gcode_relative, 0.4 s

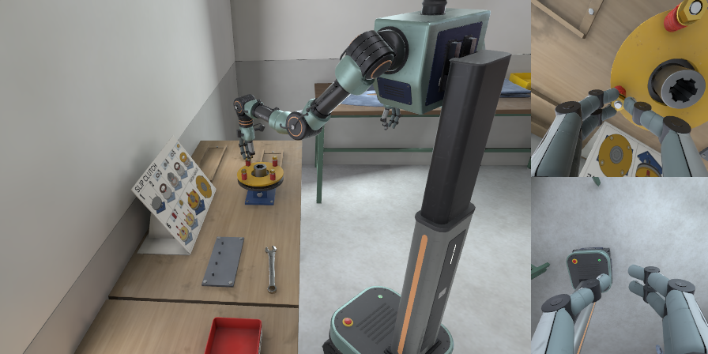R 362 -322 1040, 0 0 -100, 0 -100 0, 22, tips 0 -20 145, 12 19 146, -12 19 147. L 610 298 999, 6 -1 -100, -98 19 -6, 6, tips 0 13 144, 12 -9 146, -12 -11 146. Base. Camera -561 1053 1699, 70 -51 -50, -60 -80 -4

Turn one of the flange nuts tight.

T1 G91 G1 X0.0 Y0.0 Z0.0 A0.0 B0.0 C0.0 S21.9
T2 G91 G1 X0.9 Y2.5 Z-0.2 A-0.2 B-0.4 C-47.8 S0.0
